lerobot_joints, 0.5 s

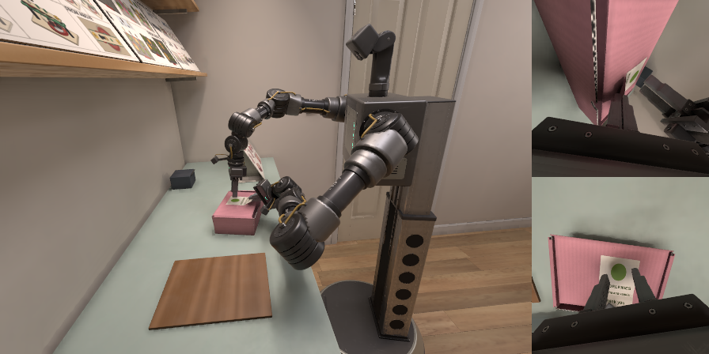R joints 101 -12 -113 62 -67 15 -34, 593 60 114, 13 5 -99, 36 -93 0, 40. L joints 51 40 -90 128 14 -58 -17, 513 72 92, 76 -49 -44, 50 0 87, 0. Torso joints 753. Base. Camera 292 963 552, 16 -91 -37, -99 -16 -5
{"right_j1.pos": 101.4, "right_j2.pos": -12.4, "right_j3.pos": -113.3, "right_j4.pos": 62.1, "right_j5.pos": -67.2, "right_j6.pos": 15.3, "right_j7.pos": -34.0, "right_grip.pos": 36, "left_j1.pos": 51.3, "left_j2.pos": 39.8, "left_j3.pos": -90.0, "left_j4.pos": 128.1, "left_j5.pos": 14.4, "left_j6.pos": -58.0, "left_j7.pos": -16.6, "left_grip.pos": 0, "t1.pos": 752.7, "forward.pos": 0.0, "left.pos": 0.0, "turn_left.pos": 0.0}

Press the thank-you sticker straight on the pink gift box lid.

{"right_j1.pos": 98.3, "right_j2.pos": -13.9, "right_j3.pos": -114.9, "right_j4.pos": 59.8, "right_j5.pos": -65.4, "right_j6.pos": 13.6, "right_j7.pos": -34.4, "right_grip.pos": 36, "left_j1.pos": 51.4, "left_j2.pos": 39.8, "left_j3.pos": -90.0, "left_j4.pos": 128.0, "left_j5.pos": 14.2, "left_j6.pos": -57.9, "left_j7.pos": -16.3, "left_grip.pos": 0, "t1.pos": 752.6, "forward.pos": 0.0, "left.pos": 0.0, "turn_left.pos": 0.0}
